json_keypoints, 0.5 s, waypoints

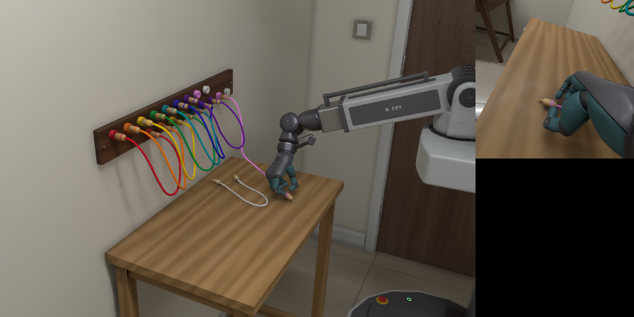R 510 173 15, -35 4 -94, 42 90 -11, 6, tips 17 30 103, 18 66 104, 6 36 86, -9 31 77, -18 32 69. Base. Camera 92 1529 784, 37 -83 -42, -91 -41 1
{"arm": {"points": [551.6, 167.4, 128.0, 504.7, 161.0, 16.9, 515.6, 184.3, 14.0], "thumb": [17.4, 30.1, 103.2], "index": [18.0, 65.8, 104.0], "middle": [6.2, 36.1, 85.5], "ring": [-8.6, 31.1, 77.3], "little": [-18.1, 32.0, 69.4]}, "base": [0.0, 0.0, 0.000]}

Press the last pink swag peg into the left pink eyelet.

{"arm": {"points": [545.8, 174.5, 108.8, 504.3, 168.9, -4.1, 512.6, 187.2, -6.3], "thumb": [17.5, 33.9, 103.6], "index": [18.3, 62.3, 104.6], "middle": [6.2, 36.0, 87.3], "ring": [-8.5, 31.0, 78.2], "little": [-17.8, 32.4, 70.5]}, "base": [0.1, 0.0, 0.000]}
